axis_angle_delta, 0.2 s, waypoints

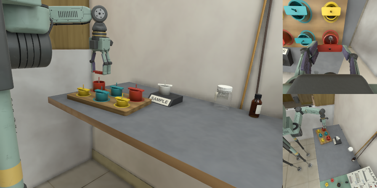R 619 121 118, 0 -1 -100, -4 100 -1, 72. Base. Camera -43 -545 273, 81 52 -27, 55 -83 6

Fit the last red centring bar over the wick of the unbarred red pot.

position: -0.2 0.3 -0.4; rotation: 0.49 0.85 -0.21 0.6; gripper: 6.6
base: 0.0 0.0 0.0
